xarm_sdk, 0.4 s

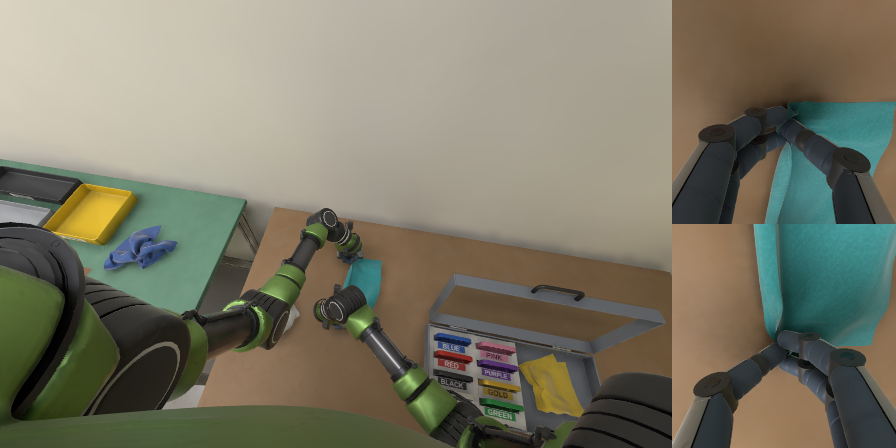R 294 48 861, -1 -20 -98, -3 -98 20, 0, tips 0 -7 145, 12 3 147, -12 1 146. L 525 40 858, -1 -14 -99, -3 -99 14, 0, tips 0 5 146, 12 -6 147, -12 -4 147. Base. Camera 100 14 1775, 52 10 -85, 19 -98 0
right.set_servo_cartesian([293.8, 48.5, 860.9, 168.6, 0.3, -1.7])
right.set_gripper_position(0)
right.move_thumb(0.0, -7.1, 145.3)
right.move_index(11.5, 3.4, 146.6)
right.move_middle(-11.5, 1.3, 146.4)
left.set_servo_cartesian([525.4, 40.1, 858.3, 172.2, 0.4, -1.8])
left.set_gripper_position(0)
left.move_thumb(0.0, 5.2, 145.8)
left.move_index(11.5, -5.5, 146.6)
left.move_middle(-11.5, -4.2, 146.8)
base.move(0.0, 0.0, 0.0)

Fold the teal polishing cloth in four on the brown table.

right.set_servo_cartesian([293.3, 44.9, 884.9, 172.9, 0.5, -1.7])
right.set_gripper_position(2)
right.move_thumb(0.0, 20.9, 127.3)
right.move_index(11.5, -19.4, 133.7)
right.move_middle(-11.5, -21.4, 133.1)
left.set_servo_cartesian([525.1, 37.0, 883.5, 175.3, 0.3, -1.8])
left.move_thumb(0.0, -24.9, 125.8)
left.move_index(11.5, 17.2, 134.0)
left.move_middle(-11.5, 19.2, 133.3)
base.move(-0.1, 0.0, 0.0)
